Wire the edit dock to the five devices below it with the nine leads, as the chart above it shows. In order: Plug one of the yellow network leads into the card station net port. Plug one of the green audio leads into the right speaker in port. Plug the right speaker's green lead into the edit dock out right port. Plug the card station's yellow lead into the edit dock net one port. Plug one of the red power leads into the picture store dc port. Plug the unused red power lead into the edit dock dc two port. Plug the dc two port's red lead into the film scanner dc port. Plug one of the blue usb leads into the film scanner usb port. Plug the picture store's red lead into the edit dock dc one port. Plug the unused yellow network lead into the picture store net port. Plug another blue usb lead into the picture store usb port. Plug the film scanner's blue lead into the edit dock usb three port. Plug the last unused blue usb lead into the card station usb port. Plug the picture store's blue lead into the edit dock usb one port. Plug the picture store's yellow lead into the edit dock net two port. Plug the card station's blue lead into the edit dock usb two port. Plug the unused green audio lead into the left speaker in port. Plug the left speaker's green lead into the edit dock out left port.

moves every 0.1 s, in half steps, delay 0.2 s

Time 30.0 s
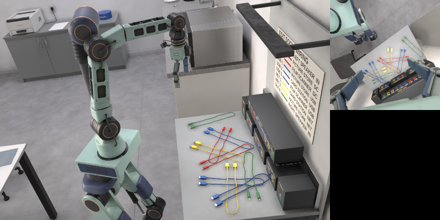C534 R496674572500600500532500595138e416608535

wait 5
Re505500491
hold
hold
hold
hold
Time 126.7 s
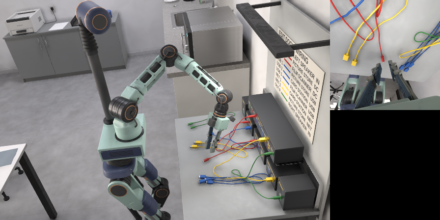C534 R522767553468593479555500417027e482660613

hold
hold
R493520502500496500500
R488540505
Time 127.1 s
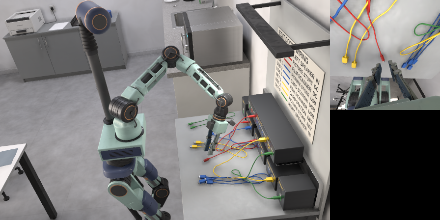C534 R520770551466593483545500411027e484661612

R486548507500496500500
R492544504
R496540502
R500536500
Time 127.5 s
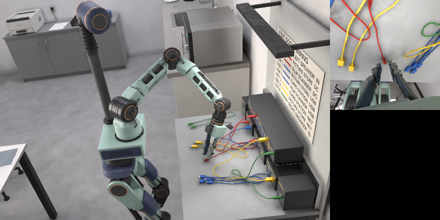C534 R517778552467593482547500412027e485664613

R500524500
hold
R500506500501500498490
R500506500500500500490
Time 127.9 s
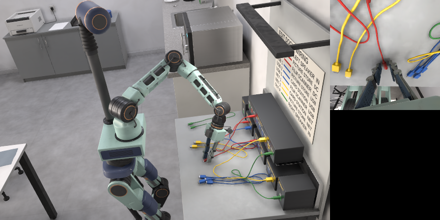C534 R517783552467593482548500412027e487668613

R500506500500500500490
R499504502500500500480
Re498506506
hold
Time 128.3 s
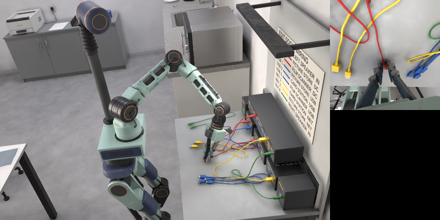C534 R517783552467593482548500412016e487668613

hold
hold
hold
hold
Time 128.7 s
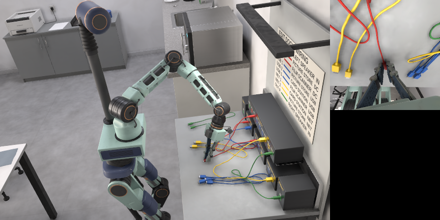C534 R517783552467593482548500412012e487669613

R500476500500498500500
R502450504500494500500
R506438518500478500500
R512442533499458502500
R515454544499444502500
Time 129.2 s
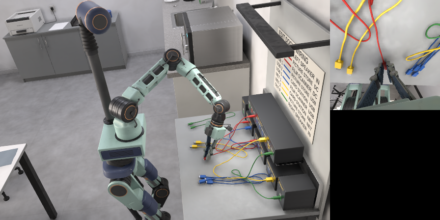C534 R517778553468593482549500413012e485665614

R517466545500440500500
R517470545500438500500
R517470548499436502500e440470525
R520470548499438502500e445472519
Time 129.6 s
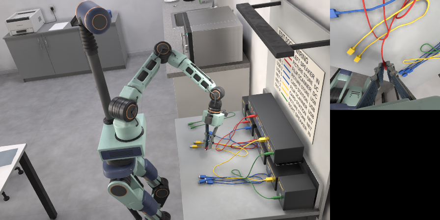C534 R521768561477593471578500438012e473656620

R523470548500436500500e447466511
R524470543500436500500
R526470540500438500500
R536468538500438500500
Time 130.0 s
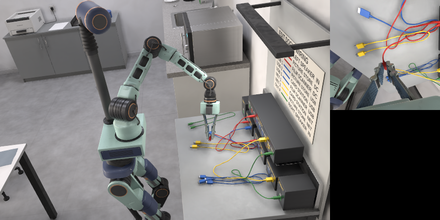C534 R525761572493593463598500482012e460649623

R541468535500436500500
R548468530500436500500
R552466525500436500500
R555466525500436500500
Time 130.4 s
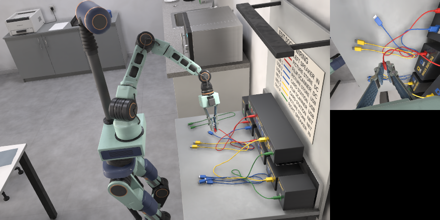C534 R531755579509592463597500524012e453640621

R556466523501438498500
R558466525501436498500
R556466523501436498500
R555470522501438498500
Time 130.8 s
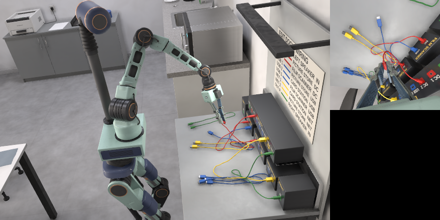C534 R544747585527592472571500571012e454632611

R556472523501436498500
R559478523501436498500
R560484522501442498500
R557500516501460498500
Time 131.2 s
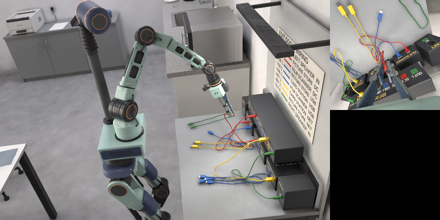C534 R556740590537592488530500595012e459625597

R548516508500480500500
R530514504500492500500
hold
R498500499501500498500
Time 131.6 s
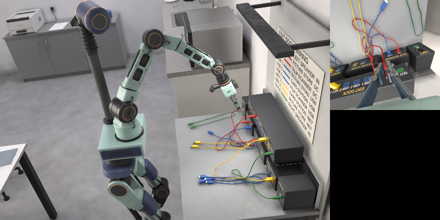C534 R567739594539592499501501600012e469626588

hold
hold
R512502502
R523502501500498500500
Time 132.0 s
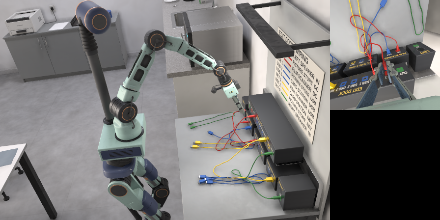C534 R570741594539592500498500600012e470627587

R528504500
R525504498502498501500
R518506500
R514508502
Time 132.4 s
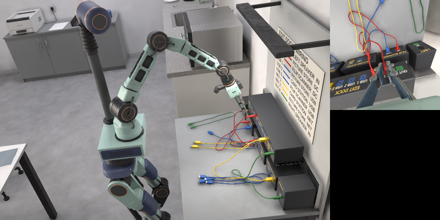C534 R574741594539592501498500600012e473629588

R514504502
R518500500
R517500501
hold
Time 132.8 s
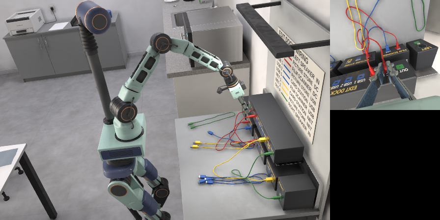C534 R577743594538592501497500600012e476631587

hold
R517500501
R522500502
R524500502
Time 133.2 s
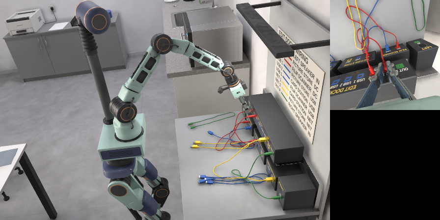C534 R578743594538593501497500600012e477632587

R527500502
R522500502
hold
R512500502
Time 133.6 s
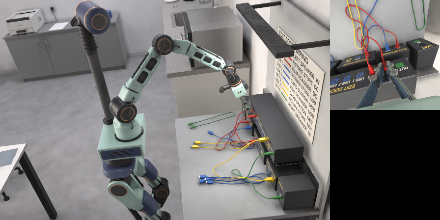C534 R579743594536593501497500600012e479633587

R504500501
R502498501
R499498502500500497500
R499498502
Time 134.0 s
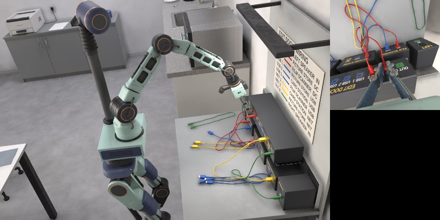C534 R579743594538593501497500600012e478633587

hold
hold
R499498502500500500510
R500500503
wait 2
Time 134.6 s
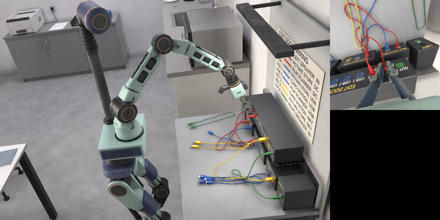C534 R579743594538592501497500600012e477632587

hold
hold
hold
hold
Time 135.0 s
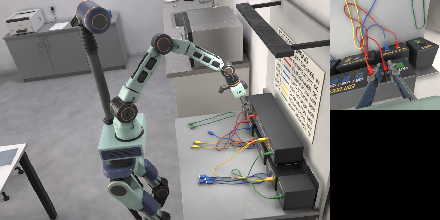C534 R579743594539592501497500600022e477633588

R488478498
R473456498e463472501
R450450497500504500500
R433462496500510500509
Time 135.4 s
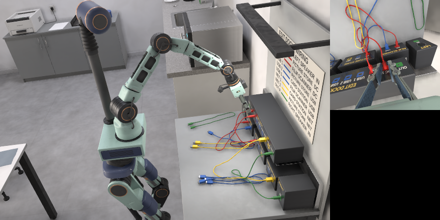C534 R578739594539592501497500600022e476631587

R437486492498532499500
R446508489498552499500
R455524491498562499500
R462526486497566497500
